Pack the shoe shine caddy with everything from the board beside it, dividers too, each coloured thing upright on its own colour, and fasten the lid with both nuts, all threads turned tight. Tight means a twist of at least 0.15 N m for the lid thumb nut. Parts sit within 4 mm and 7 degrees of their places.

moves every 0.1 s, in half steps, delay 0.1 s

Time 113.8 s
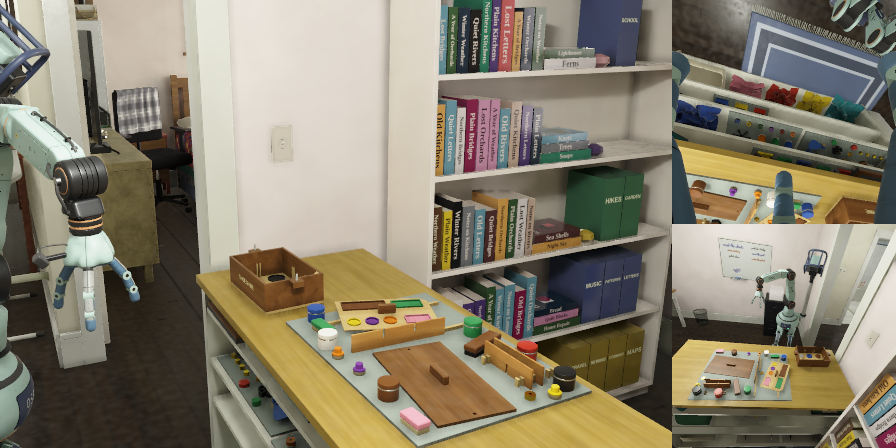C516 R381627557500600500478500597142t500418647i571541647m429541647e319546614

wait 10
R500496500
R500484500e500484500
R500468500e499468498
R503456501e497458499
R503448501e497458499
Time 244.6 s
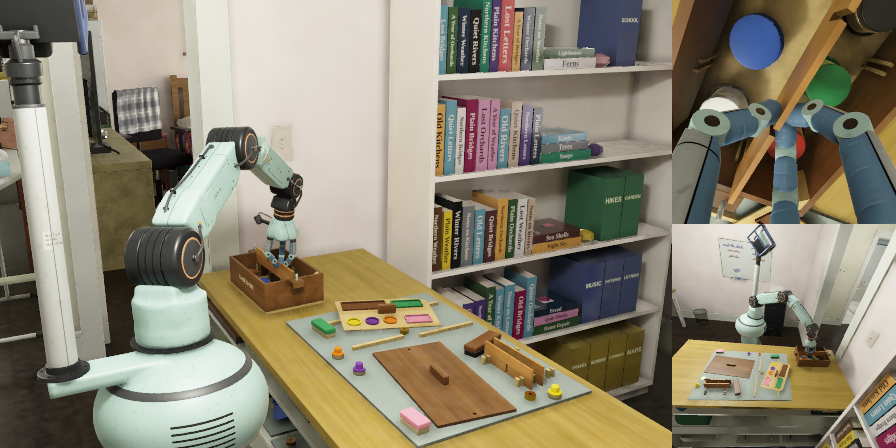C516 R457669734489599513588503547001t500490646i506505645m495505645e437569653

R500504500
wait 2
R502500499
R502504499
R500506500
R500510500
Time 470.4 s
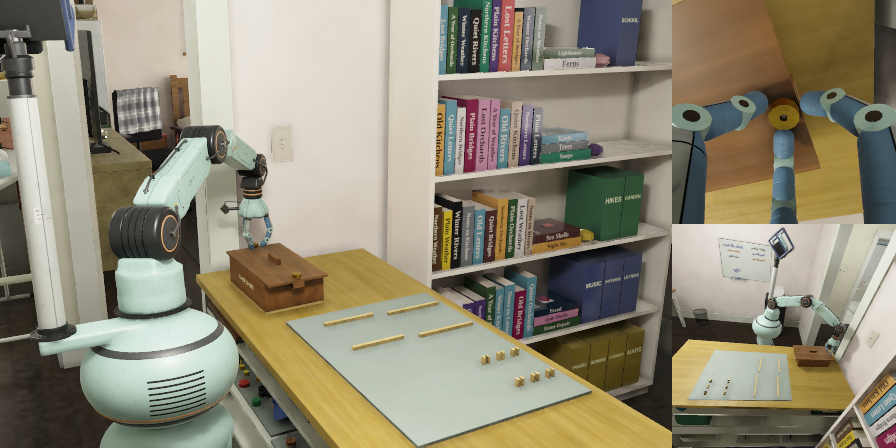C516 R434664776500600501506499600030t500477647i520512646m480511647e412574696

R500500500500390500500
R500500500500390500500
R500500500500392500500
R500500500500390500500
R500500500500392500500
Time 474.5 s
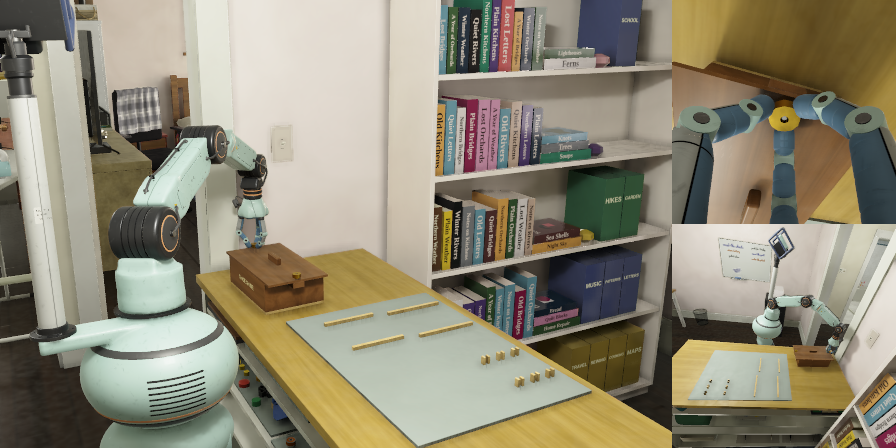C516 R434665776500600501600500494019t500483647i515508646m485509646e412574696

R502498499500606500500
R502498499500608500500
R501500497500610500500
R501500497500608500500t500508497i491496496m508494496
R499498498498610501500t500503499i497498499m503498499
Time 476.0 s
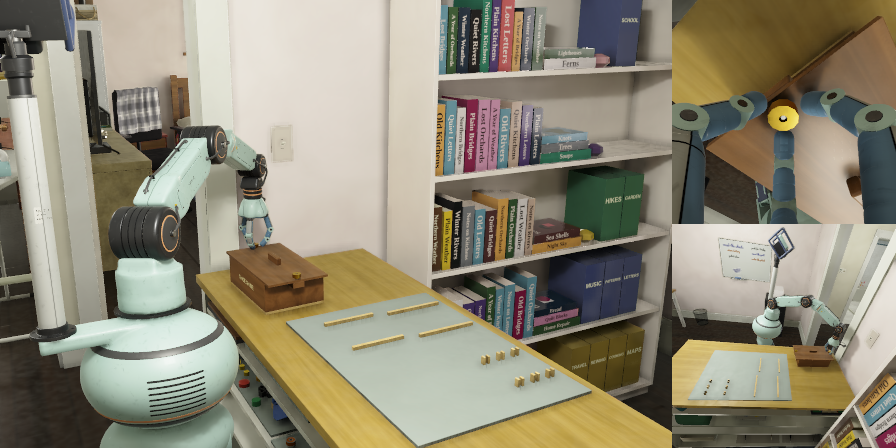C516 R434665776500600501586500450031t500476646i520512646m480512647e412574696

R500500500500390500500
R500500500500392500500
R500500500500392500500
R500500500500392500500
R500500500500392500500
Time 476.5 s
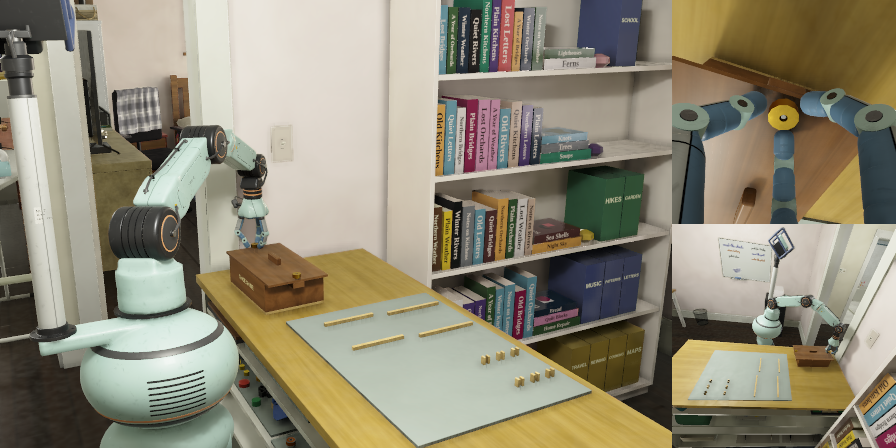C516 R434665776500600501588499548031t500476646i520512646m480512647e412573696

R500500500500392500500
R500500500500392500500
R500500500500390500500
R500500500500392500500
R500500500500390500500
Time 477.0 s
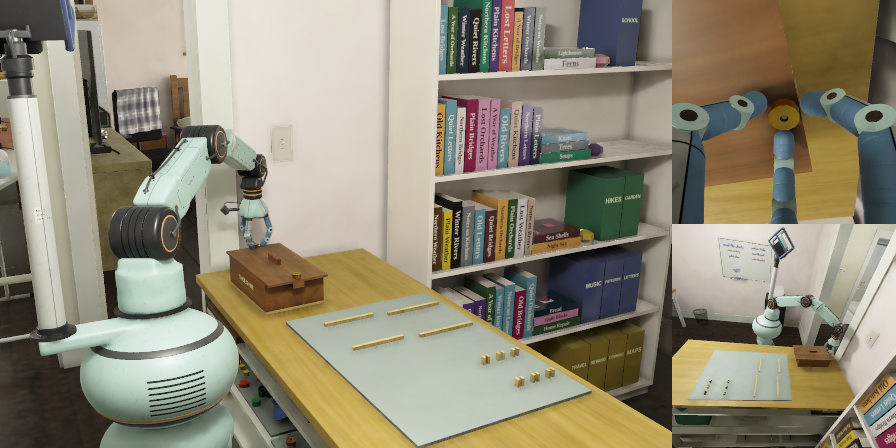C516 R434665776500600501495499600031t500476646i520512646m480512647e412573696

R500500500499390498500
R500500500499392498500
R500500500500392500500
R500500500500392500500
R500500500500392500500
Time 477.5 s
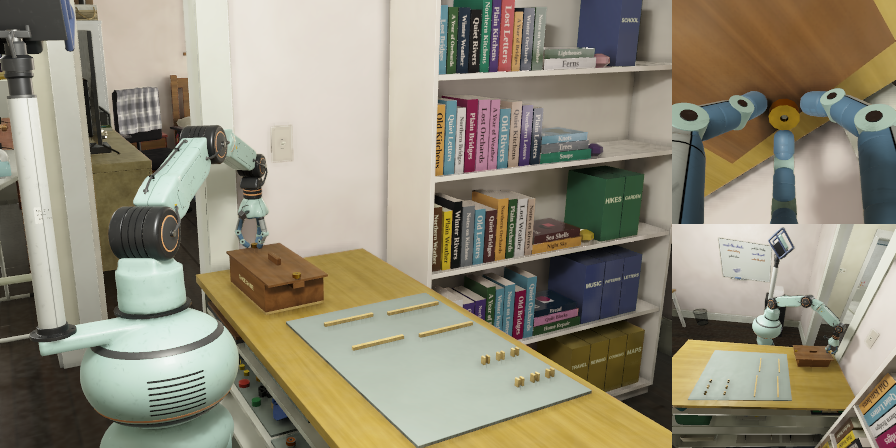C516 R434665776500600501412500548031t500476646i520512646m480512647e412573696

R500500500500390500500
R500500500500390500500
R500500500500390500500
R500500500500390500500t500502500i498499500m502499500
R500500500500392500500t500503499i496498499m504497498
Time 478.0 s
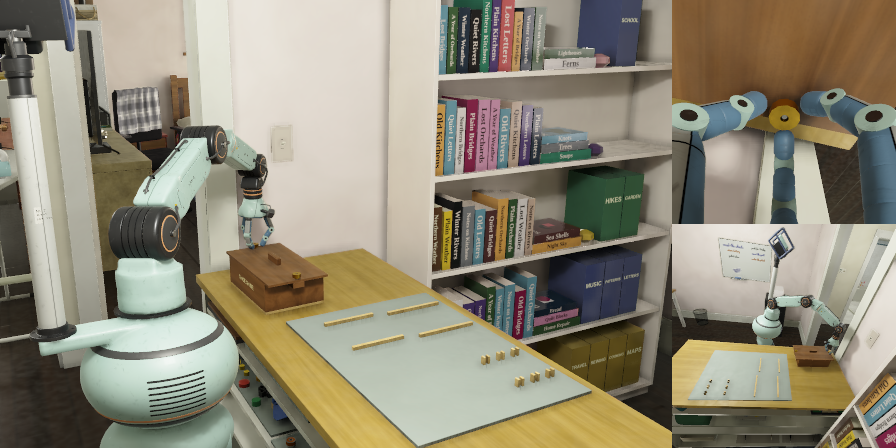C516 R434665776500600500409500458031t500476646i520512646m480512647e412574696

R500500500500398500500t500502500i499499500m502499500
R500500500500430500500t500502500i497498499m504498499
Rt500500501i501500501m499501501
hold
hold
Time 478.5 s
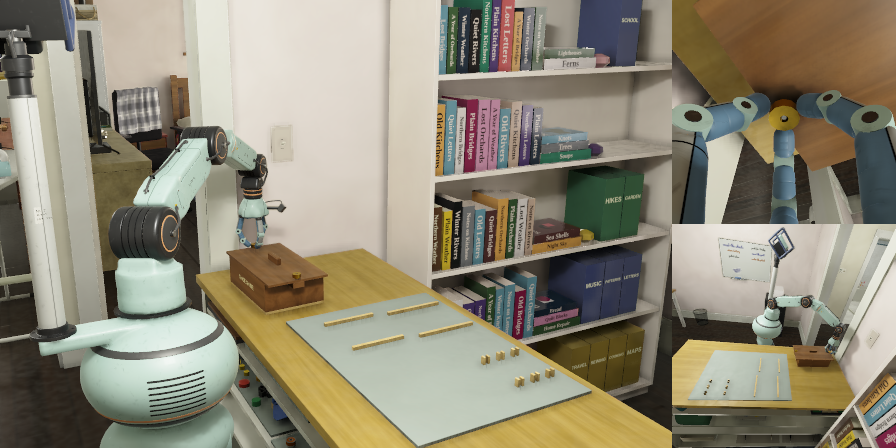C516 R434665776500600500449500414027t500479647i518510647m482511647e412574696

hold
R500502500502504499500t500504500i497498500m503498500
R499502498500514500500t500505500i495498500m504497500
R499500498500550500500t500505500i495498500m504497500
R500500500500588500500t500501500i495497500m501500500
R500500500500604500500t500503498i497498498m504498498
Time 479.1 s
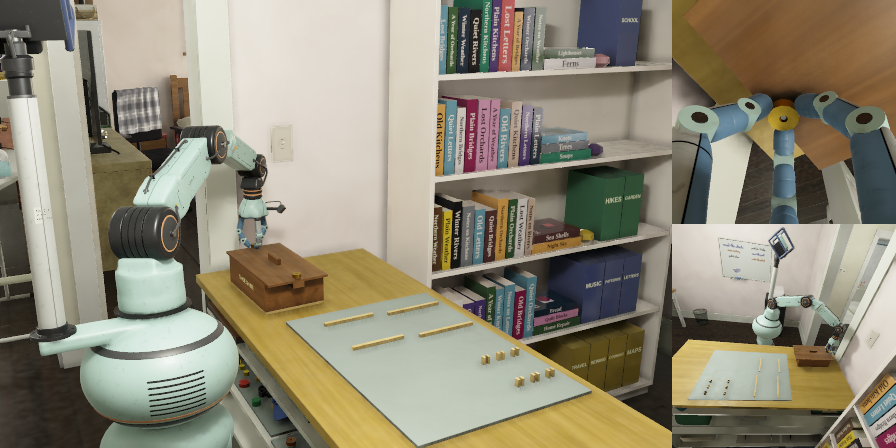C516 R434665776500600501422500438021t500481648i515509648m483509647e412573696

R500502500500610500500t500507497i493496496m508495496
R500502500500610500500t500510495i489494493m512493493
R500500500500610500500t500510496
R500500500500608500500m511493494
R500498500500608500500
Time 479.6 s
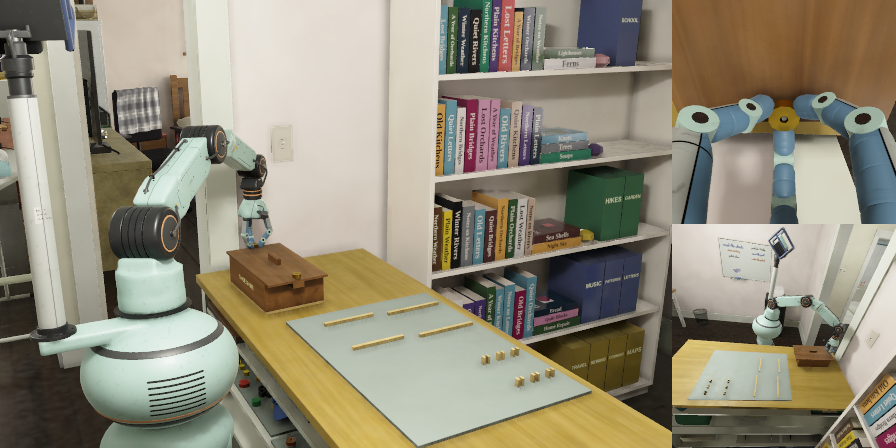C516 R434665776500600501406500534019t500483646i515509646m485509646e412573696

R500498500500610500500
R500500500500610500500i489493494
R500498500501610502500
R500498500501610502500
R500500500500610500500
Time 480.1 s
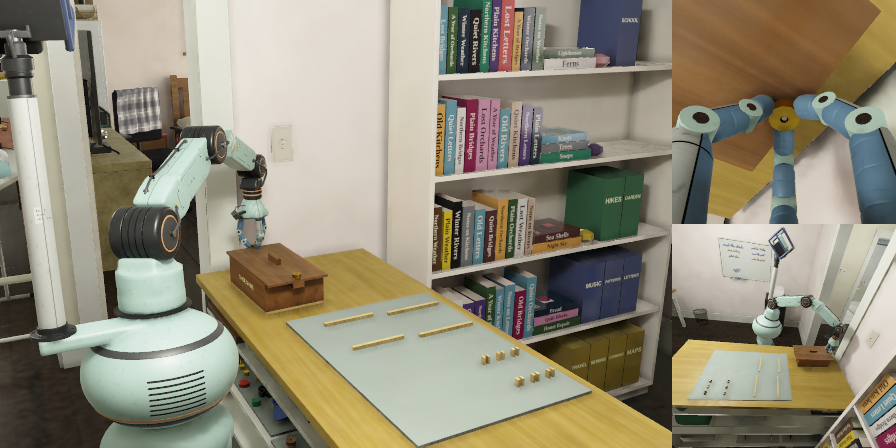C516 R434665776500600501471499596019t500483647i515508646m485509646e412574696

R500498500500608500500
R500498500500608500500
R502498499500608500500
R500498500500608500500
R500498500500610500500
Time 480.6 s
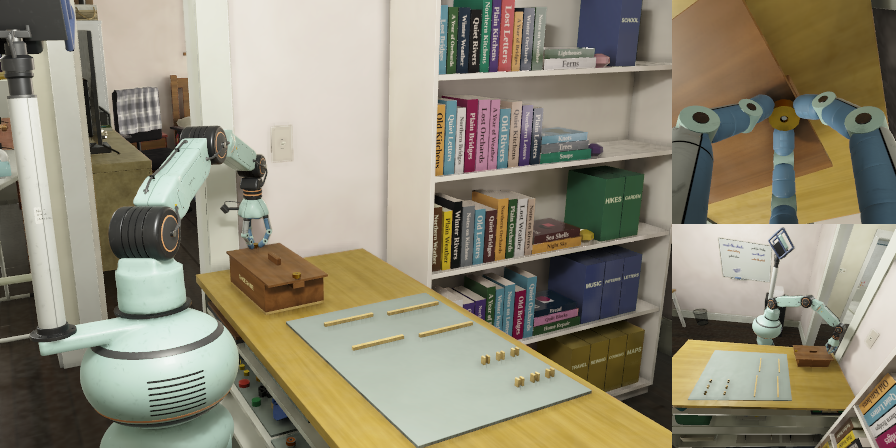C516 R434665776500600500566500575019t500483647i515508646m485509646e412574696

R500498500500610500500
R500498500500610500500
R500498500500608500500
R502498499502608499500
R502498499502610499500
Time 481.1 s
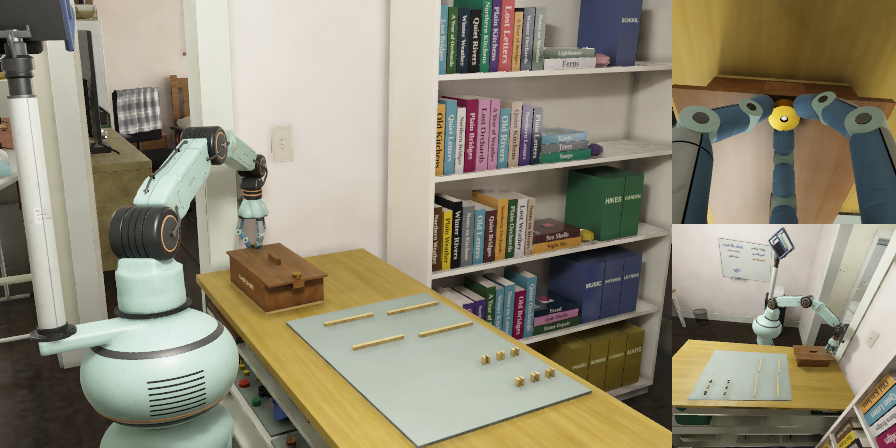C516 R434665776500600500599500483019t500482647i515508646m485508646e412574696

R500498500500610500500m510495495
R500498500500608500500
R500498500500610500500t500507497i491495496m508496497
R500498500500610500500t500502499i497498499m502498499
R502498499500600500500t500499500i501501500m499500500
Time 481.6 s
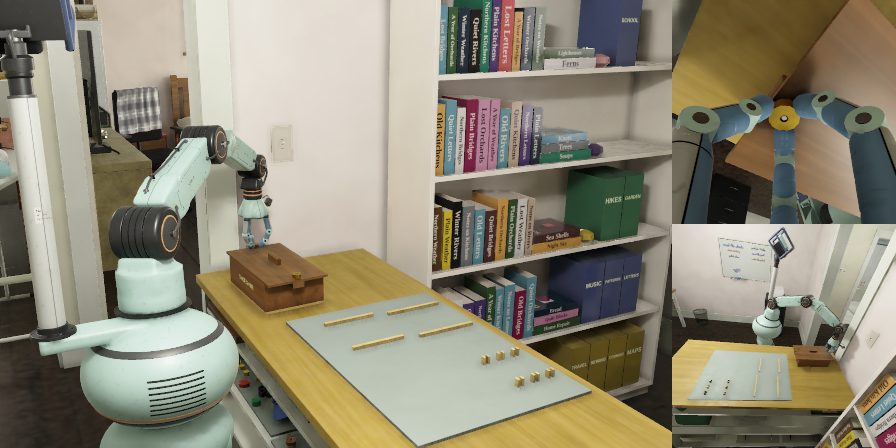C516 R434665776500600501537501407019t500482647i516508647m485510646e412574696

R501498497500562500500t500497500i502502500m497500500
R499500498500510500500t500495500i504503500m495501500
R500500500500454500500
R500500500500412500500m498501500
R500500500500394500500i501501500m499501500
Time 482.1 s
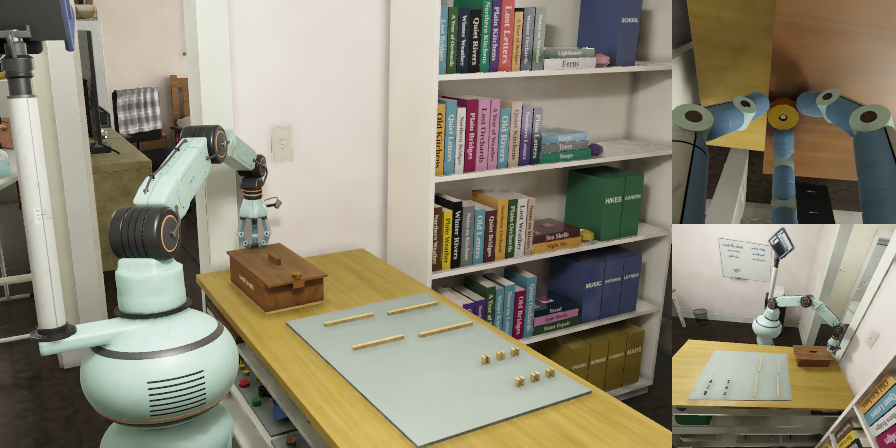C516 R434665776500600501524501403029t500477647i520510647m481511647e412573696

R500500500500390500500i500501500
R500500500500392500500
R500502500500392500500
R500502500500390500500
R500500500500390500500
